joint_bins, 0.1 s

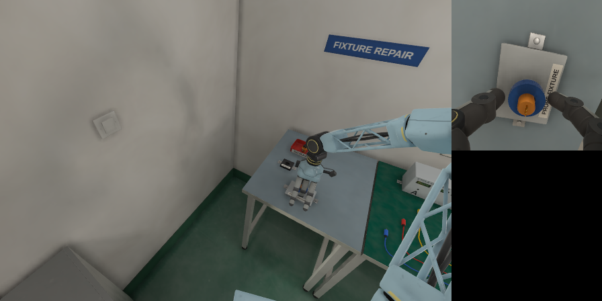R joints 34 49 47 107 -49 47 -128, 700 -1 53, 0 -1 -100, -98 22 0, 58, tips 0 -42 176, 30 122 159, 0 40 178, -30 124 157. Torso joints 479. Camera 21 223 837, 72 17 -67, 23 -97 0

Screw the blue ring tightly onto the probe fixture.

132 131 134 128 122 131 98 98 128 128 128 128 128 128 128 128 128 128 128 128 128
